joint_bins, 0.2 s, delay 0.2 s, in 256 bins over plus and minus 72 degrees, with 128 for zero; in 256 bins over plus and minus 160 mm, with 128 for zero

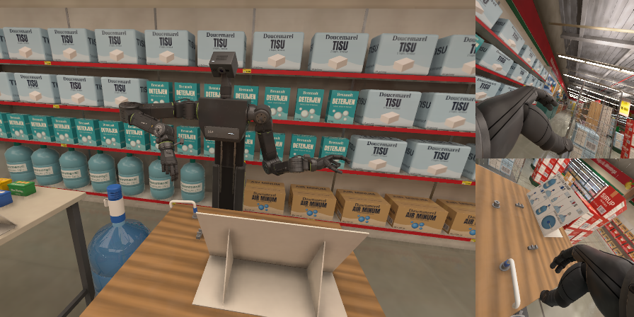R joints 88 55 -101 123 59 -51 40, 471 -123 198, -1 -2 -100, 79 62 -2, 40, tips 13 13 105, 20 66 105, 5 66 105, -8 34 56, -17 33 50. L joints -13 12 33 121 -70 -66 128, 308 601 271, 52 84 -17, 70 -53 -48, 60, tips 13 -3 105, 20 -76 105, 6 -76 106, -8 -34 55, -17 -32 50. Torso joints 784. Base. Camera 1291 301 574, -94 -16 -30, -19 98 5

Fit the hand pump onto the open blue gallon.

121 122 129 128 117 120 147 125 128 128 128 128 128 128 128 128 128 128 128 128 128 128 128 128 128 128 128 128 128 128 190 128 128 128 128 128 128 128 128 128 128 128 128 128 128 128 128 128 128 128
